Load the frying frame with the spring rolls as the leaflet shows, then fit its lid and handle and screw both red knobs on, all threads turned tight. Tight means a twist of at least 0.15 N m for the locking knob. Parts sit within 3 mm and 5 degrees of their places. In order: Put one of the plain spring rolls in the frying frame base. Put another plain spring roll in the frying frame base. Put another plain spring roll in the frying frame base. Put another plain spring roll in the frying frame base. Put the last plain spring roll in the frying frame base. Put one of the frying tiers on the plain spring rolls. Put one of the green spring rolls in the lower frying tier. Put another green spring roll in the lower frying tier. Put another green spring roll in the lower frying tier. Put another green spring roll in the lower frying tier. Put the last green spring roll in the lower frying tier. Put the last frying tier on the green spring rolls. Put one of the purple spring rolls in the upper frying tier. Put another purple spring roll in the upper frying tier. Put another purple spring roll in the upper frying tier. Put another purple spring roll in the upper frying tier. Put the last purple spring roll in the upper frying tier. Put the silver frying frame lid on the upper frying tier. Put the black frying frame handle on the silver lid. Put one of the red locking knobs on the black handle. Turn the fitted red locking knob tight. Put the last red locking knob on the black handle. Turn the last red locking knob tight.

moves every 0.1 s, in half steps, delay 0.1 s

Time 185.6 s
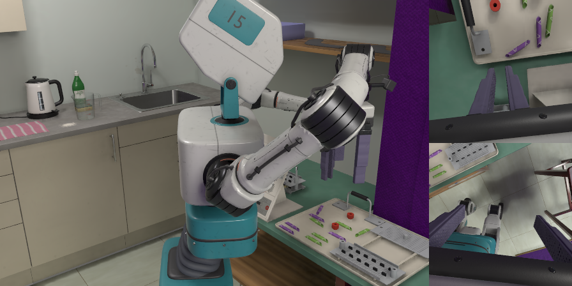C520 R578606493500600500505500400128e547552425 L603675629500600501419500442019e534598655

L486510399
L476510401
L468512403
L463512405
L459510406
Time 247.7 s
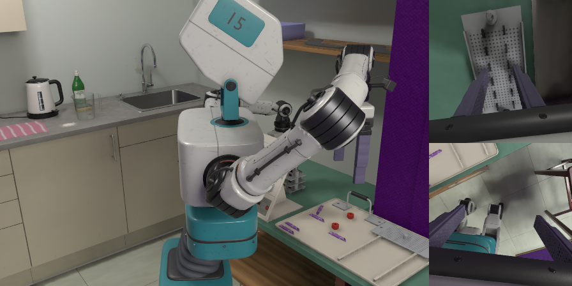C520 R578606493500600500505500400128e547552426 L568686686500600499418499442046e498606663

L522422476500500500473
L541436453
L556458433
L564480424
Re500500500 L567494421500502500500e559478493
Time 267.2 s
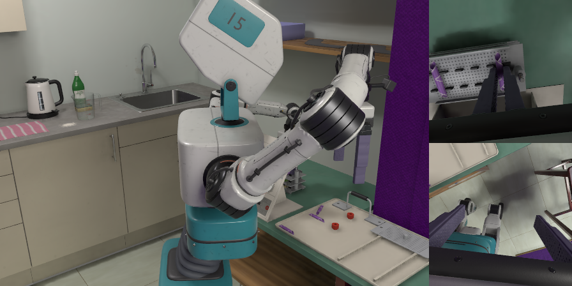C520 R578606493500600500505500400128e547552426 L576687674500600500558500419012e503605663

hold
hold
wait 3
L500476500
L500450500
L503430497502496499500
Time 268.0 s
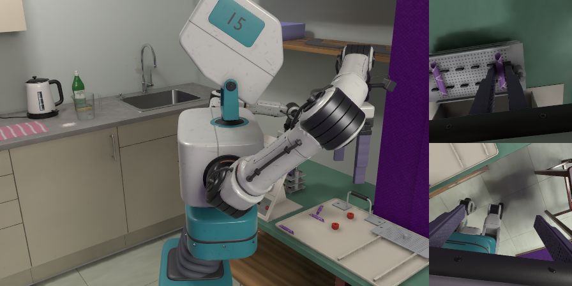C520 R578606493500600500505500400128e547552426 L576685674500600500558500419019e503605663

L508426491503494501500
L522452476503490503500
L534486457504488505500
L547508436506484506500
L555516419506480506500
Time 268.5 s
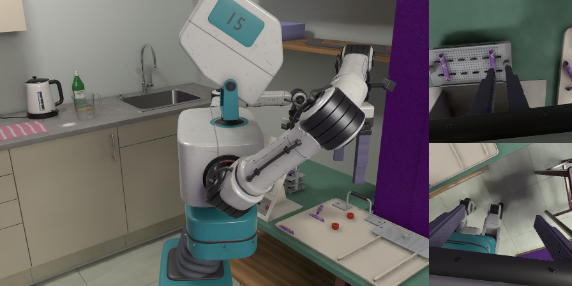C520 R578606493500600500505500400128e547552426 L581671669499600503564503423019e507603663

L553520411506480506500
L547522407506480506500e580486476
L537522402506478506500
L530518400504478507500
L520520399504480507500
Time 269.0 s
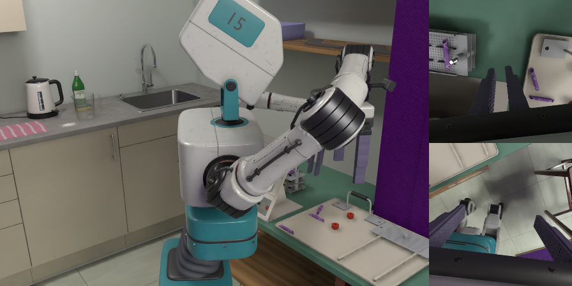C520 R578606493500600500505500400128e547552426 L594676644491599508577512437019e528600658

L513524403504480507500
L506540422504484507500
L504554448502488506500
L500552475501492502500
L499538492
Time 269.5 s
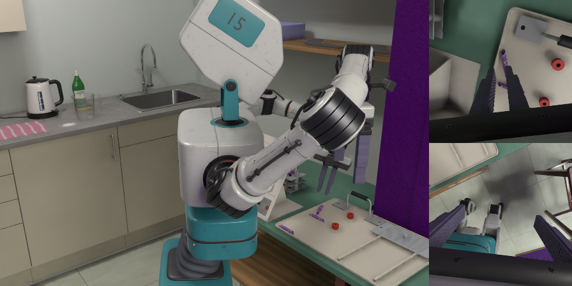C520 R578606493500600500505500400128e547552426 L598684622483598511585520451019e545603648

L499518498
hold
hold
L501500502
hold
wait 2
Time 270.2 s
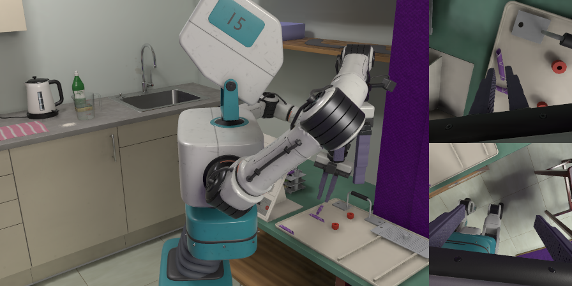C520 R578606493500600500505500400128e547552426 L598691620482598510586520453019e546605648

L496520501
L493540504500498500500
L493546504
L493540504e505510496
L494528502
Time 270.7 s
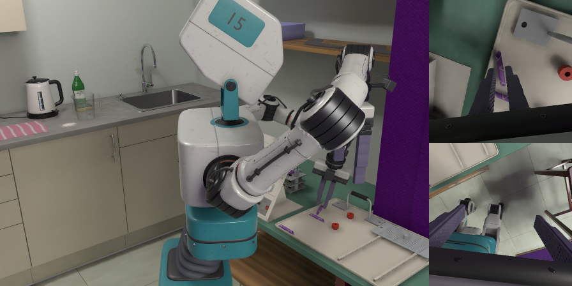C520 R578606493500600500505500400128e547552426 L597698621482598510586521454019e546608648

L498514501
hold
hold
L500500500500500500496
hold
hold
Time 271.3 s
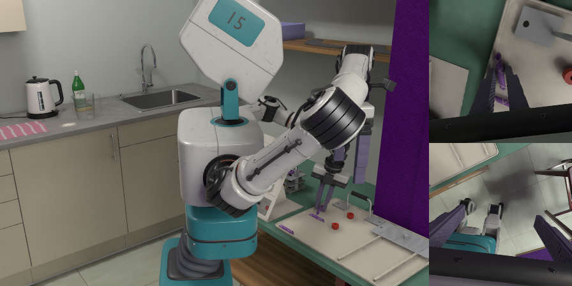C520 R578606493500600500505500400128e547552425 L596702621482598510586520454018e546609647

hold
hold
hold
hold
L500500500500500500497
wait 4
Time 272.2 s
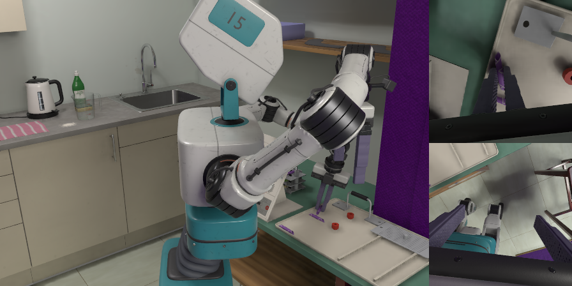C520 R578606493500600500505500400128e547552425 L596702621482598510586521454012e546609647

hold
hold
L500476500
L501450502
L502426512500504500500
L500416525499508503500
